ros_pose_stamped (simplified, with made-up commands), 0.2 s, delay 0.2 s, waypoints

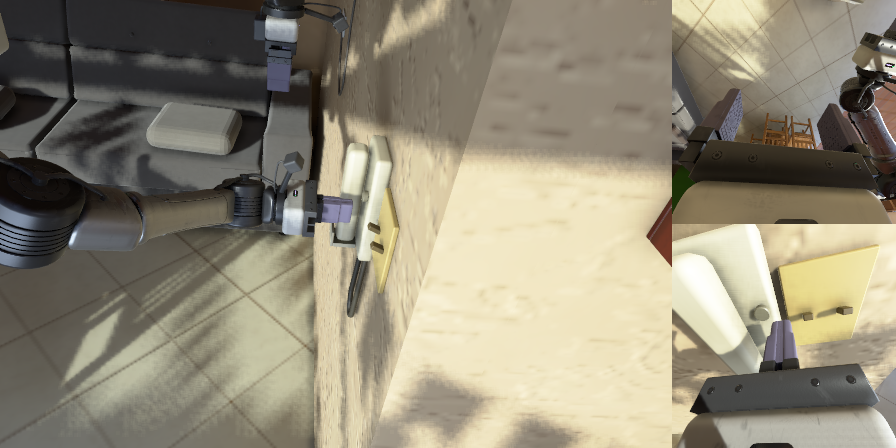R 751 -173 1277, 100 0 0, 0 -100 0, 0. L 621 22 1432, 0 0 -100, 0 -100 0, 94. Camera 654 -859 1773, 10 79 -61, 99 -3 12
right_pose: {position: {x: 0.7511, y: -0.1730, z: 1.2767}, orientation: {x: -0.708, y: 0.000, z: -0.706, w: 0.001}}
right_gripper: {position: 0.0000}
left_pose: {position: {x: 0.6213, y: 0.0217, z: 1.4323}, orientation: {x: -1.000, y: -0.001, z: 0.000, w: 0.000}}
left_gripper: {position: 0.0940}

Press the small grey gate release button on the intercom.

right_pose: {position: {x: 0.7594, y: -0.1531, z: 1.2823}, orientation: {x: -0.708, y: 0.000, z: -0.706, w: 0.001}}
left_pose: {position: {x: 0.6212, y: 0.0216, z: 1.4324}, orientation: {x: -1.000, y: -0.001, z: 0.000, w: 0.000}}
